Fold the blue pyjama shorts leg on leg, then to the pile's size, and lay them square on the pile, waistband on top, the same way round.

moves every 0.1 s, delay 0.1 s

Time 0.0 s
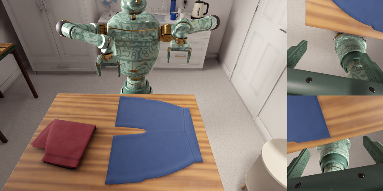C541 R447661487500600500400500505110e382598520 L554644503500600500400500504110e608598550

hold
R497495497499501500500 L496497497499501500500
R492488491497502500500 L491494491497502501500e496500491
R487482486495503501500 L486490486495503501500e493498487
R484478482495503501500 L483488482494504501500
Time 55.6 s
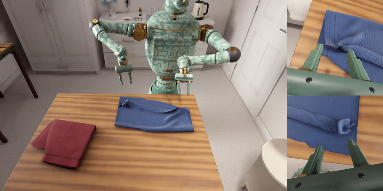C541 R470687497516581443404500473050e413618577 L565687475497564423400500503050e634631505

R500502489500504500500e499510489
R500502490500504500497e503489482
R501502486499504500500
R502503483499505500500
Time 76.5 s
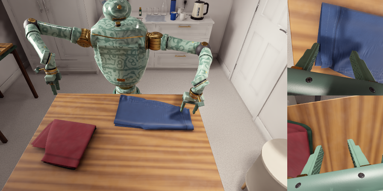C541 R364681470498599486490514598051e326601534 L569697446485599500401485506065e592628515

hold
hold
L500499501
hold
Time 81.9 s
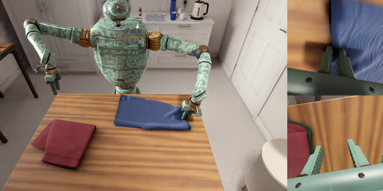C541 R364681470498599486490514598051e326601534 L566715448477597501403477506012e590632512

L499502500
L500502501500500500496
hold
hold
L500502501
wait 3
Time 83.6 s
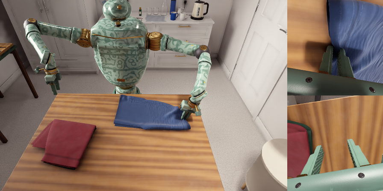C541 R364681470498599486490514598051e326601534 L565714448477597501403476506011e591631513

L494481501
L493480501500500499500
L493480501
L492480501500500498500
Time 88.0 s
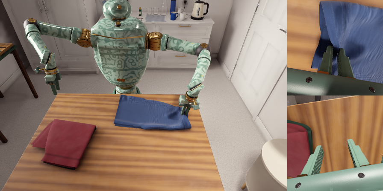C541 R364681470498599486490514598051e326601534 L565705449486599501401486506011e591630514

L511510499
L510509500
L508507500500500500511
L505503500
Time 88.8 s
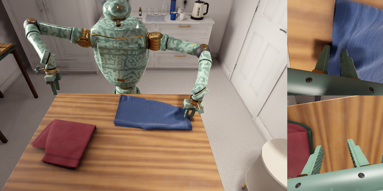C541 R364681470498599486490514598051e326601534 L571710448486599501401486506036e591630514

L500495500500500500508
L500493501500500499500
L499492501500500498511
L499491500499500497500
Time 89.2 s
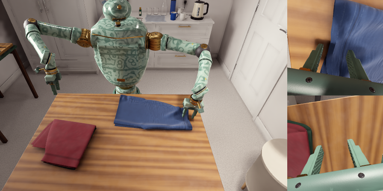C541 R364681470498599486490514598051e326601534 L570708448487599501401487506059e591630514

L499491500499500496512
L499490501500500496500
L498490501500500497508
L499491500500500497500
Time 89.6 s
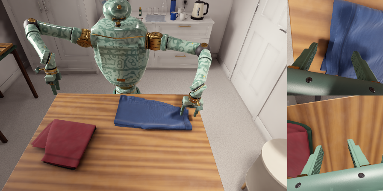C541 R364681470498599486490514598051e326601534 L570704448492600500400492506080e592629515

L499492501
L499495500500500499500
hold
hold
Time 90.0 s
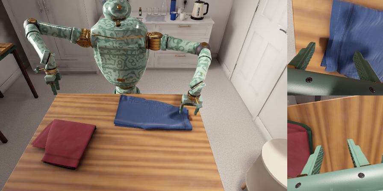C541 R364681470498599486490514598051e326601534 L569702448495600500400495506079e592628515

hold
hold
hold
L499500501
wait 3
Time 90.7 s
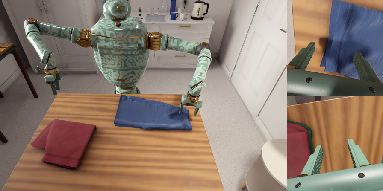C541 R364681470498599486490514598051e326601534 L569702448495600500400495506079e592628515

L499503501
L497507501
L495510502
L495512503
L495513502
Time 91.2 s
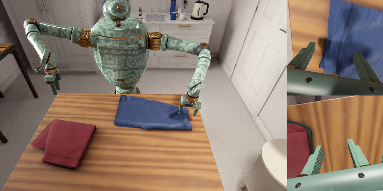C541 R364681470498599486490514598051e326601534 L568705449495600500400495506079e591629514

L495513502
L496511502
L496509502
hold
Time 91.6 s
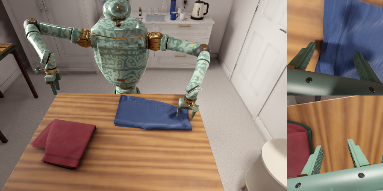C541 R364681470498599486490514598051e326601534 L566711449495600500400495506079e591631513

hold
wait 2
L500500500
L500501500
L500502501
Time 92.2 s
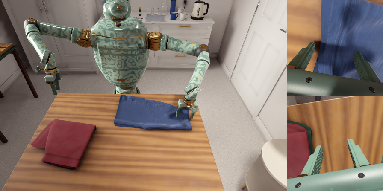C541 R364681470498599486490514598051e326601534 L565712449495600500400495506079e591631513

L500503501
L500503500
L500503500
L500503501
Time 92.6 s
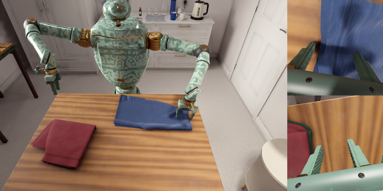C541 R364681470498599486490514598051e326601534 L566713449495600500400495506079e590631512

L500503501
L500503500
L500502500
L500502500
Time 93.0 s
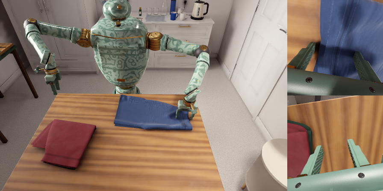C541 R364681470498599486490514598051e326601534 L565714449495600500400495506079e590631512

L500503501
L500503501
L500503501
hold
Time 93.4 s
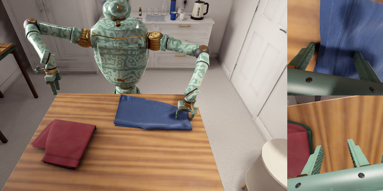C541 R364681470498599486490514598051e326601534 L565715449495600500400495506079e590632512

hold
L500503500
hold
L500503501500500500500
hold
L500503501500500500500
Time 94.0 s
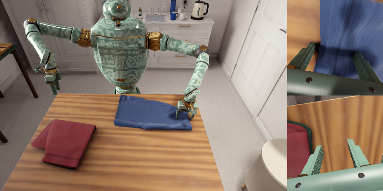C541 R364681470498599486490514598051e326601534 L565715449496600500400496506079e590632511

hold
L500503501500500500500
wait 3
L500502500
hold
hold
L500503501
hold
hold
L499503501500500500495
L498502501
L497502501501500500490
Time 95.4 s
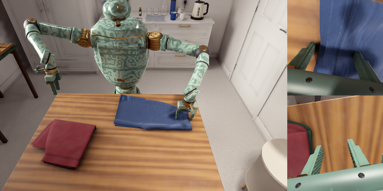C541 R364681470498599486490514598051e326601534 L565715449497600500400497506075e590632512

L497503501
L498503501500500500495
L497502501
L497503501500500500494
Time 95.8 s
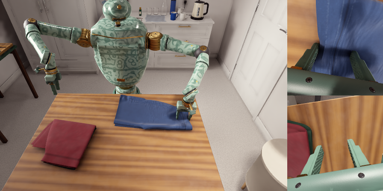C541 R364681470498599486490514598051e326601534 L564715449496600500400496506065e590632511

L496503501
L497503501500500500495
L496502501
L497503501501500500495
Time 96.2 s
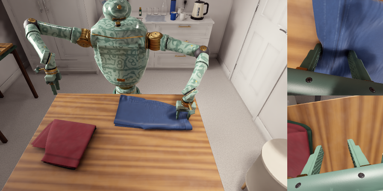C541 R364681470498599486490514598051e326601534 L563715450495600500400495506054e590632511

L497503501
L497503501500500500495
L497503501
L498503501
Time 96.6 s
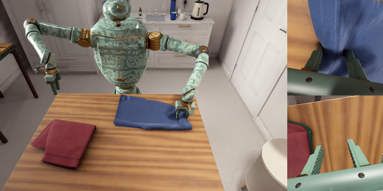C541 R364681470498599486490514598051e326601534 L562715450495600500400495506044e590632511

hold
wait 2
L498503501500500501494
L497503501
L497503501501500501490
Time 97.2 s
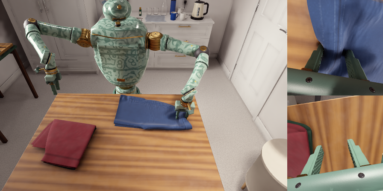C541 R364681470498599486490514598051e326601534 L561715450494600500400494506042e590632511

L497503501501500502500
L497503501501500502495
L497503501
L497503501500500502494
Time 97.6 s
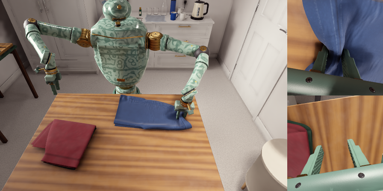C541 R364681470498599486490514598051e326601534 L560715450491600501401491506027e590632511

L496503501500500503500
L497503501500500502494
L496503501
L496503501501500500493
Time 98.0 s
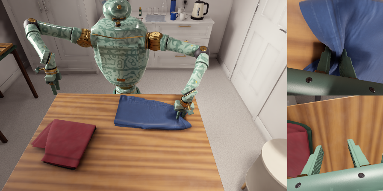C541 R364681470498599486490514598051e326601534 L559715450488599500401488506017e590632511

hold
L498503501500500500493
hold
L499503501500500500493
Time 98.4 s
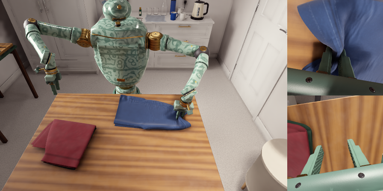C541 R364681470498599486490514598051e326601534 L558715450488599500401488506013e590632511

L499503501501500500493
L499503501501500500494
hold
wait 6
L498498501
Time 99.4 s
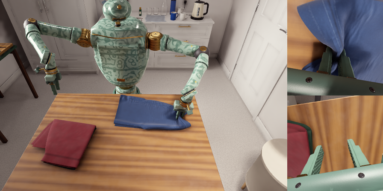C541 R364681470498599486490514598051e326601534 L558715450488599501401488506013e590632511

L497493501
L497488501500500500494
L496484501499500500494
L496481500499500499494
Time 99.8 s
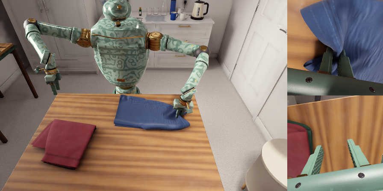C541 R364681470498599486490514598051e326601534 L556712450488599501401488506011e590632511

L495480500
L494481501
L493481501500500499500
L492482501500500497500
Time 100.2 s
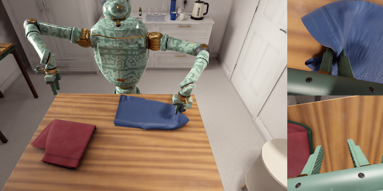C541 R364681470498599486490514598051e326601534 L554702450489599500401489506011e591629513

L491483501500500497500
L490485501500500497500
L490487501500500496500
L490488501500500496500
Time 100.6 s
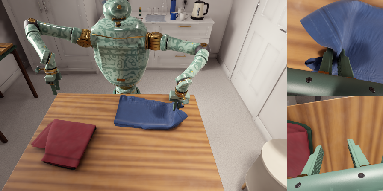C541 R364681470498599486490514598051e326601534 L550696450493600500400493506011e590628511

L489489500500500497500
L490490501500500497500
L492491501500500497500
L493493501500500498500
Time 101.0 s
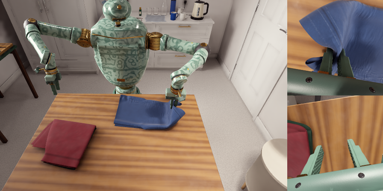C541 R364681470498599486490514598051e326601534 L545691450499600500400499506011e588626508

L494495501500500498500
L497497500
L499498500
hold
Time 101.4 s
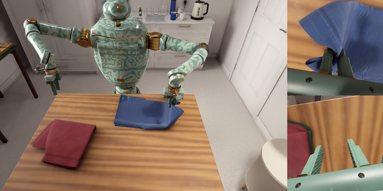C541 R364681470498599486490514598051e326601534 L544690450500600500400500506011e588626506

hold
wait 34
L496496501500500499500
L492493501500500498500
L490491501500500497500
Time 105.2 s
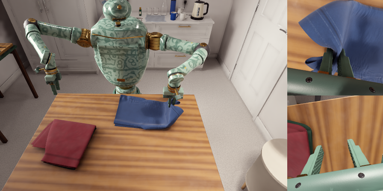C541 R364681470498599486490514598051e326601534 L542689450501600500400501506011e588626506

L490491502500500496500
L489490502499500496500
L488489502499500496500
L487488502500500496500
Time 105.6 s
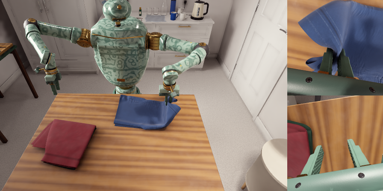C541 R364681470498599486490514598051e326601534 L537685451507600499400507506011e585623501

L486488502500500496500
L484489502500500496500e490488487
L484489502500500495500
L483489502500500495500
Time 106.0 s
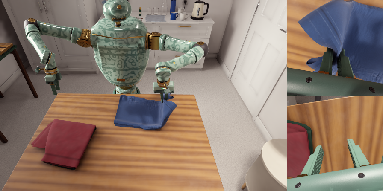C541 R364681470498599486490514598051e326601534 L530680451514599499401514506011e580618495

L482490502500500495500
L481491502500501495500
L480492502499501494500
L479493503499500494500
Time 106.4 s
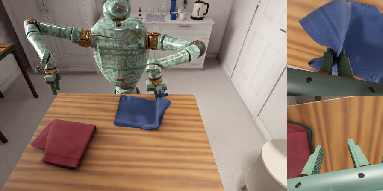C541 R364681470498599486490514598051e326601534 L523676451520598499402520506011e575615489

L478495503500500494500
L478497503500500494500
L478498502499500493500
L478500502499500493500
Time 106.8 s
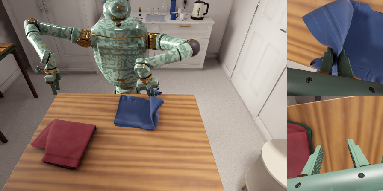C541 R364681470498599486490514598051e326601534 L513675452531595498405531506011e561608480

L478501503500500493500
L479503503500500493500
L480505502499500493500
L480507502499500493500
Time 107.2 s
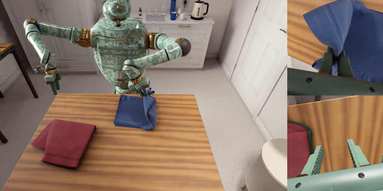C541 R364681470498599486490514598051e326601534 L504676453540592498409540505010e550605474

L481508502499500493500
L482510503500500493500
L483511503500501493500
L484511502499501494500
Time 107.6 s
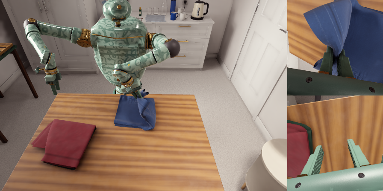C541 R364681470498599486490514598051e326601534 L495680453551586497414551505010e532605469

L484512502499500494500e470509494
L485512502499500494500
L486512502500500494500
L486511502500500494500
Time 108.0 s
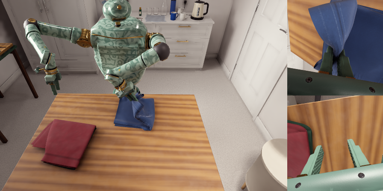C541 R364681470498599486490514598051e326601534 L489686453559581496419559505010e519608466

L486511503499500494500
L487511502499500495500
L487511502500500495500
L488510502500500495500
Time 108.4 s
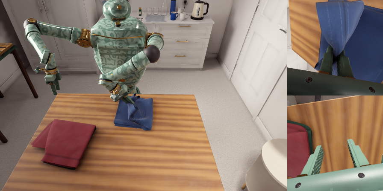C541 R364681470498599486490514598051e326601534 L483691454565576496425566504010e507612466

L489510502499501496500
L490509501499500496500
L491508502500500496500
L491507502500500497500
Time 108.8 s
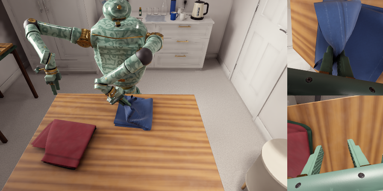C541 R364681470498599486490514598051e326601534 L478695454570571496429570504010e498616468

L493506501500500497500
L496504501
hold
hold
